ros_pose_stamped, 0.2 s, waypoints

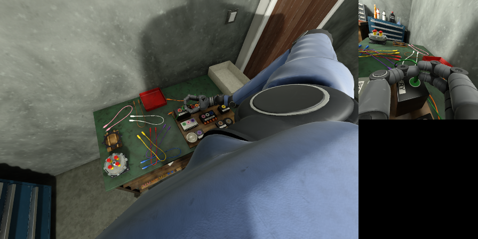R 557 -463 952, 59 79 -18, 81 -56 19, 0, tips 0 -9 160, 15 7 157, -15 11 163. Base. Head -39 58. Camera 107 -54 1742, 41 -33 -85, -63 -77 0
pose: {position: {x: 0.5570, y: -0.4626, z: 0.9515}, orientation: {x: -0.652, y: -0.408, z: -0.596, w: 0.231}}
gripper: {position: 0.0000}
thumb: {thumb_x: 0.0000, thumb_y: -0.0085, thumb_z: 0.1599}
index: {index_x: 0.0152, index_y: 0.0070, index_z: 0.1572}
middle: {middle_x: -0.0152, middle_y: 0.0115, middle_z: 0.1625}
base: {forward: 0.0000, left: 0.0000, turn_left: 0.000}
head: {pan: -0.688, tilt: 1.012}

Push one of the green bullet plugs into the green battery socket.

pose: {position: {x: 0.5554, y: -0.4638, z: 0.9449}, orientation: {x: -0.649, y: -0.409, z: -0.598, w: 0.231}}
thumb: {thumb_x: 0.0000, thumb_y: 0.0119, thumb_z: 0.1439}
index: {index_x: 0.0152, index_y: -0.0024, index_z: 0.1515}
middle: {middle_x: -0.0152, middle_y: -0.0116, middle_z: 0.1485}
head: {pan: -0.686, tilt: 1.012}
